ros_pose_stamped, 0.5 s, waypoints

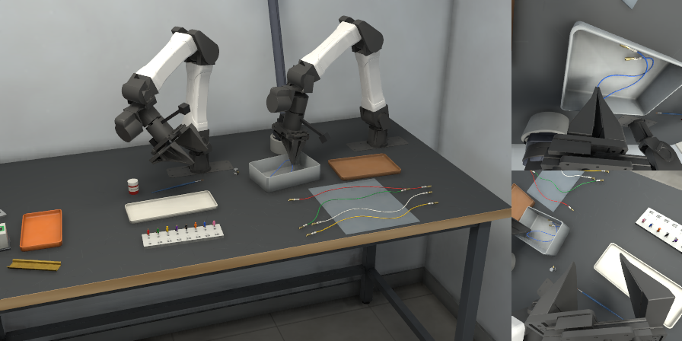R 260 -344 941, 39 55 -74, 75 -66 -10, 75. L 185 -40 845, -7 -20 -98, 30 -94 17, 1. Camera 1885 -661 1673, -87 26 -43, 29 96 -2
right_pose: {position: {x: 0.2596, y: -0.3444, z: 0.9414}, orientation: {x: -0.858, y: -0.368, z: -0.306, w: 0.188}}
right_gripper: {position: 0.0750}
left_pose: {position: {x: 0.1847, y: -0.0398, z: 0.8447}, orientation: {x: 0.983, y: 0.149, z: -0.051, w: 0.095}}
left_gripper: {position: 0.0008}

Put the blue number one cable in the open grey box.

right_pose: {position: {x: 0.2600, y: -0.3433, z: 0.9408}, orientation: {x: -0.858, y: -0.368, z: -0.306, w: 0.188}}
left_pose: {position: {x: 0.1986, y: -0.0147, z: 0.8207}, orientation: {x: 0.990, y: 0.097, z: -0.086, w: 0.048}}
left_gripper: {position: 0.0000}
